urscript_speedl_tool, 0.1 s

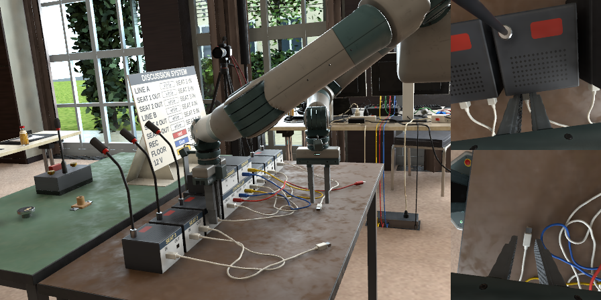R 262 484 1384, 0 100 0, -95 0 32, 34. L -66 472 1251, 2 100 -2, 41 1 91, 14. Base. Camera 516, -2 21 98, 100 8 0

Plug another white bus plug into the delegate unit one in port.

speedl(in_tool([-0.004, 0.005, 0.041, 0.00, 0.00, 0.00]), a=5) # right
rq_move(188) # right
speedl(in_tool([0.000, 0.000, 0.000, 0.00, 0.00, 0.00]), a=5) # left
rq_move(255) # left
set_base([0.000, 0.000, 0.00])
